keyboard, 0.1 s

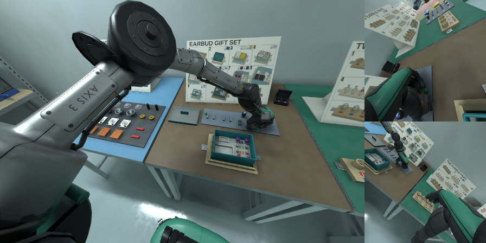R 471 190 -41, 0 100 0, 15 0 99, 96, tips 15 -12 123, 21 106 124, 4 106 125, -13 107 122, -28 104 102. L 287 424 339, -1 100 -1, -99 -1 -14, 8, tips 17 -30 106, 18 -63 107, 7 -44 74, -10 -40 66, -21 -39 60. Base. Camera 425, -5 72 69, 100 8 0

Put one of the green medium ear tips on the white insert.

L> r1 x4 thumb 0 -2 0 index 0 3 0
